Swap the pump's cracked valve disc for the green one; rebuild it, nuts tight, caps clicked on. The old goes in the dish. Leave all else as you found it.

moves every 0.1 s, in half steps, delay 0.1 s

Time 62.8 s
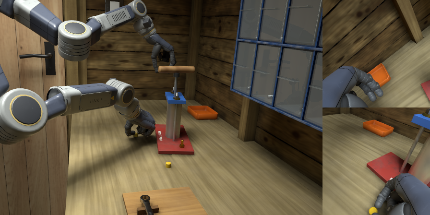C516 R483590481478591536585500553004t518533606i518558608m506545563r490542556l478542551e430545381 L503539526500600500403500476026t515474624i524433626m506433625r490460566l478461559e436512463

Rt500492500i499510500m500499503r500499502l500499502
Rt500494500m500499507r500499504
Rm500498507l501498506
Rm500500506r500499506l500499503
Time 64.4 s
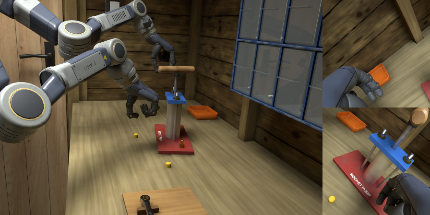C516 R490566457497600506592500539010t517528606i518565608m506543574r490540566l479539559e437539374 L503539526500600500403500476026t515474624i524433626m506433625r490460566l478461559e436512463

R551442460486506494500m500501500
R563440470
R571440476
R573442486t500500499
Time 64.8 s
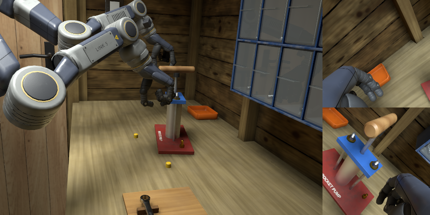C516 R503553449500600500593500537011t517529607i518565608m506544574r490540566l479539559e445530374 L503539526500600500403500476026t515474624i524433626m506433625r491460566l478461559e436512463

R564456510
R553472534e539452535
R540488547
R528498551
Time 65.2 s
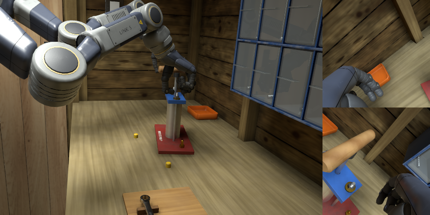C516 R516546455499600500593500537011t517529606i518565608m506544574r490540566l479539559e453520381 L503539526500600500403500476026t515474624i524433626m506433625r490460566l478461559e436512463

R517502541
R509500524500500498500
R504500508
hold
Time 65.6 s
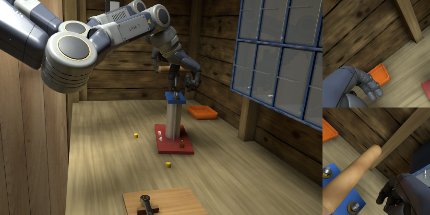C516 R519547462500600500593500537011t517529606i518565608m506544574r490540566l479539559e455518387 L503539526500600500403500476026t515474624i524433626m506433625r490460566l478461559e436512463

hold
hold
hold
Lt500504501i500494501m500504498
Lt500516502i498482502m499516486
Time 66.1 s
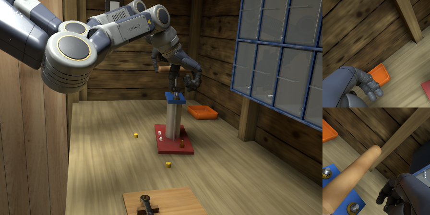C516 R519547461500600500593500537011t517529606i518565608m506544574r490540566l479539559e455518387 L503539526500600500403500476027t515474624i524432626m506433625r490460566l478461559e436512463

Lt500529501i495470500m499523468
Lt500533498i495469497m500519456
Lt500524496i494479496m501507466
Li495490497m501502484
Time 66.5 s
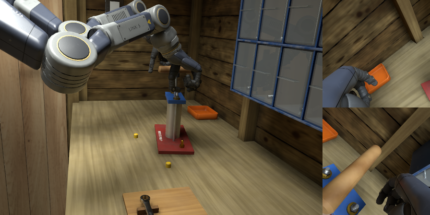C516 R519547461500600500593500537011t517529606i518565608m506544574r490540566l479539559e455518387 L503539526500600500403500476065t515507624i518397625m506457581r490460566l478461559e436512463

Lm500500495
Lt500502500i499500500m500500497
R498498500
hold
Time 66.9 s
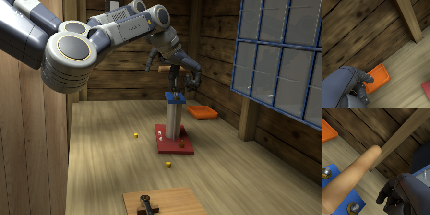C516 R519547461500600500593500537011t517529606i518565608m506544574r490540566l479539559e455518387 L503539526500600500403500476072t515512623i515394624m506457575r490460566l478461559e436512463

R496500500500504500500 Lt500489502i500505502
R494504504500516500500 Lt500484501i500511502
R490508508500528500500 Lt500485499i500511501
R486510508500532500500 Lt500489494i500512497
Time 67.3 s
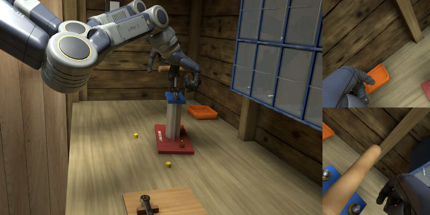C516 R518548462500600500597500526011t517529606i518565608m506544574r490540566l479539559e454518389 L503539526500600500403500476052t515498624i515405626m506457574r490460566l478461559e436512463

R486512508500534500500 Lt500489487i499511491
R488512508500534500500 Lt501489484i501514483
R488512508498534500500 Lt501490487i501511485
R488510508498534500500 Lt501488493i501510491
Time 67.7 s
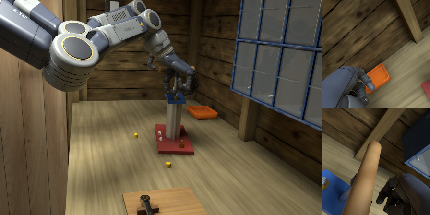C516 R516551464500600500600500500011t517529606i518565608m506544574r490540566l479539559e453518395 L503539526500600500403500476030t516484608i516422610m506457574r490460566l478461559e436512463

R488508510500530500500 Lt501490498i501510498
R493506516500518500500 Lt501490500i501511500
R499502520 Lt500500499i500502499m500500499
R500500512 Lt500503500i501503500m501500500
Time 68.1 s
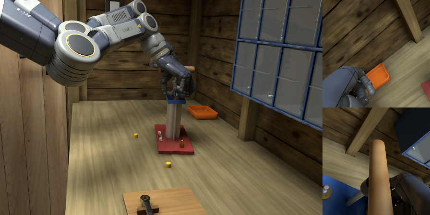C516 R515553468500600500599500486011t517529606i518565608m506544574r490540566l479539559e453517402 L503539526500600500403500476014t517474606i517432608m506457574r490460566l478461559e436512463

Lt500499500i500501500m500500501
Ri500499500 Lt500501500i501507499m500500499r500500499l501500499
R498498498t500505500i500495500 Lt500498500i500502500m499500500r499500500l501500500
Lt500499499i500502499
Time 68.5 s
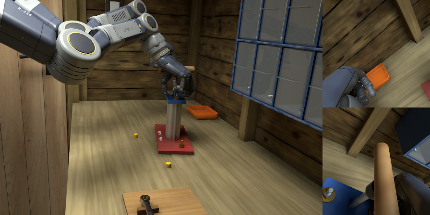C516 R515553468500600500599500486010t517530606i518564608m506544574r490540566l479539559e453517402 L503539526500600500403500476014t517475606i518436607m506457574r490460565l479461559e436512463

Ri500495500 Lt501493498i501504498m500500498r500500498l500500499
Ri500495500 Lt500499500i500501500m500500501r500500501l500500501
Rt501497500i501495500 Lt500496499i500504499m500500499r500500499l500500499
Ri501495500 Lt500500501i499497501m500500502r500500501l500500501
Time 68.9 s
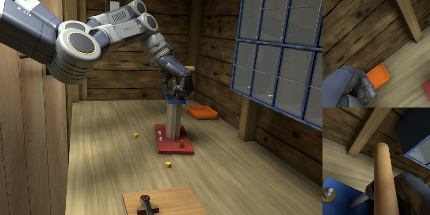C516 R515553468500600500599500486004t517533606i518558608m506544574r490540566l479539559e453517402 L503539526500600500403500476009t517471605i518437607m506457573r490460566l479461559e436512463

Rt501501499i501498498
Rt500504499i500497498m500500498r500500498l500500499
Rt500505499i500497498m500500497r500500497l500500498 Li500499501
Rt500504498i501495498m500500497
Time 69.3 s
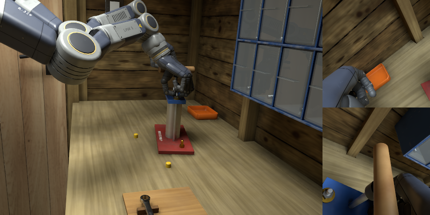C516 R515553468500600500599500486003t518533606i518558608m507544572r490540564l479539558e453517402 L503539526500600500403500476010t517471606i518435607m506457575r490460566l479461559e436512463

R498500498500492500500t500505498i501494497m500500497r500500497l500500498
R498500498500478500500m500500497l501501498e505502478
R498500500500468500500t500506497i501493496m500500497r500501498l501501498
R498500500500466500500
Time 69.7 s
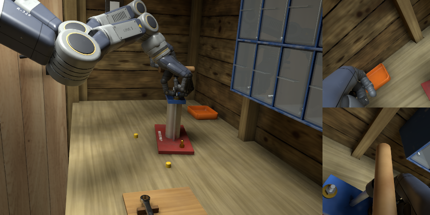C516 R515553468500600499600500500003t518533607i518558608m507544568r490540562l479540556e453517399 L503539526500600500403500476010t517471606i518435608m506457575r490460566l479461559e436512463

R498500498502466498500t501507496i502492495m500500498r500501498l500500498
R498500498502466500500
R498500500500466500500t501508496i502490495m500500498r499501498l500500498
R500500500500466500500
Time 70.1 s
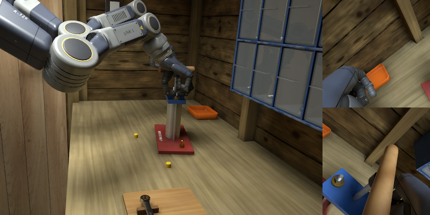C516 R515553468500600500597500526003t518533606i519558608m507544566r490541560l479540554e453519393 L503539526500600500403500476010t517471606i518435608m506457575r490460566l479461559e436512463

R500500500500466500500t501509495i502489494m500501498r499501498l500501498
R498500500500466500500
R498500500500466500500t501510494m500501498r500501498e503496482
R498500500500466500500
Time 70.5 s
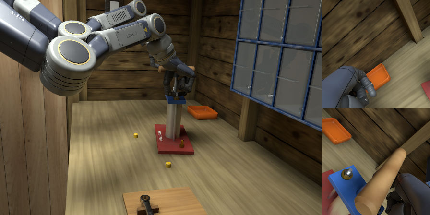C516 R515553468500600500586501550002t516534606i522557608m507545564r490542558l478541552e454520389 L503539526500600500403500476010t517471606i518435608m506457575r490460566l479461559e436512463

R498500500500468498500t503510495i499490494r500501498l500501499
R498500500502468500500t503509495m500500499
R498500500502476500500t501504498i499495498r500500499
R500500500500488500500t500500499i501500500m500500501r500500501l500499501
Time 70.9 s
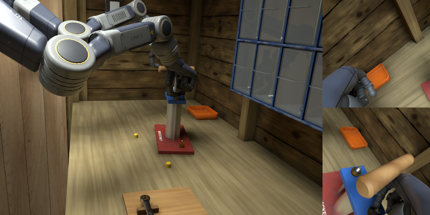C516 R515552468500600500573500568002t516534606i521557608m507545563r490543556l478542551e454519387 L503539526500600500403500476010t517471606i518435608m506457575r490460566l479461559e436512463

Rt500498500i501501500m500500501
Rt500497500i501503500r500500501
Rt500495501i501505500
Rt500495501i500507500m500499503r500499502l501500502
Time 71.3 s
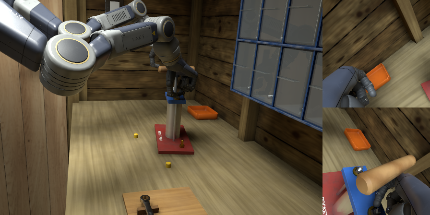C516 R515553469500600500572500570007t516531606i522560608m507545564r490543557l478541552e454519387 L503539526500600500403500476010t517471606i518435608m506457575r490460566l479461559e436512463

R496498498t500498500i498506500m500499506r500498504l501498503
Rt501501500i497503500m500499508r500497506l501499505
R500498492500510500500t501502499i496497499m500499507r500499507l501499506
R507498484500524500500t501505498i498493498m500500503r500500503l500500503
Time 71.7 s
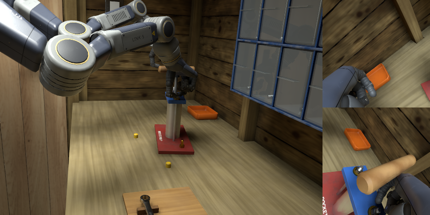C516 R515553468500600500574500567010t517529607i519564608m507544572r490540563l479539557e454519387 L503539526500600500403500476010t517471606i518435608m506457575r490460566l479461559e436512463

R509498480500530500500t501503499i499498499m500500502r500500502l500500502
R509498480500532500500t501507498i501496498m500500499r500500499l500500499
R509498478500534498500t500500501i500502501m500500502r500500501l500500501
R507498478500534498500r500500501
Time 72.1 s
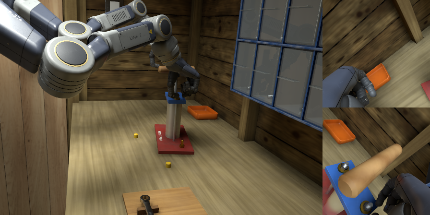C516 R518553463500600500588500547002t518535605i519560606m507543573r490540565l478539558e453520386 L503539526500600500403500476010t517471606i518435608m506457575r490460566l479461559e436512463

R505498484500524500500e504492502
R502500494498510500500
Rl501500500
R496498500500500500500
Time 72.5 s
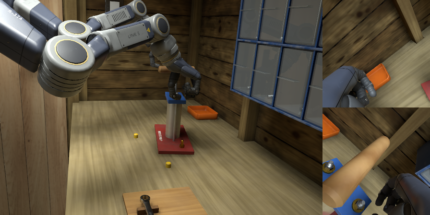C516 R519553461500600500593500537006t517532606i518562608m507544575r490540566l478539560e453520386 L503539526500600500403500476010t517471606i518435608m506457575r490460566l479461559e436512463

hold
hold
hold
R494500512500516500500
R485500524500528500500
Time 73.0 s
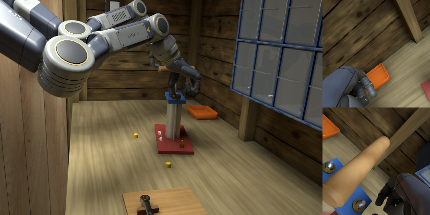C516 R519553462500600500593500536006t517532606i518562608m507544575r490540566l479539559e453520388 L503539526500600500403500476010t517471606i518435608m506457575r490460566l479461559e436512463

R471500523500520500500
R461498517
R469498517
R483500519i500499500
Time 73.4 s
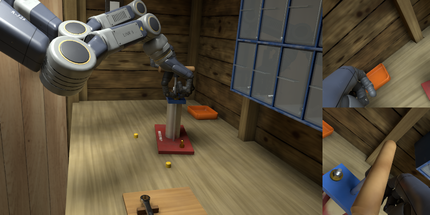C516 R513553466500600500597500524007t517532606i518564609m507544575r490540566l479539559e453521391 L503539526500600500403500476010t517471606i518435608m506457575r490460566l479461559e436512463

R487502528
R491502526i500495498
R510500512
R532498495i500499499
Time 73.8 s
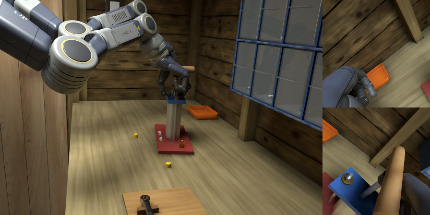C516 R512553471500600500597500524006t517532606i518562608m507544575r490540566l479539559e453519395 L503539526500600500403500476010t517471606i518435608m506457575r490460566l479461559e436512463

R529498483
R513500476i500501501
R507500470
R503500466t496502499
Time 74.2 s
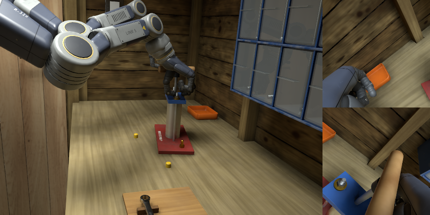C516 R516553469500600501597500525008t522530607i518562608m507544575r490540566l479539559e453519394 L503539526500600500403500476010t517471606i518435608m506457575r490460566l479461559e436512463

R487502476
R472502493t495503498e498508488
R472500513t499501500
R483498521
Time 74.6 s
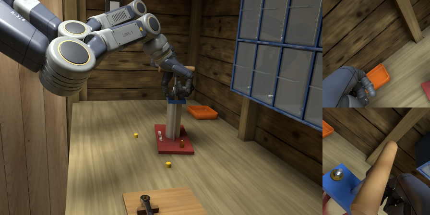C516 R514553466500600500597500524007t517532606i518564609m507544575r490540566l479539559e453520391 L504539525500600500403500476010t517471606i518435608m506457575r490460566l479461559e436512463

R485498530i500497499
R489498528t501499500i501495498
R510498512
R532498493i500498499
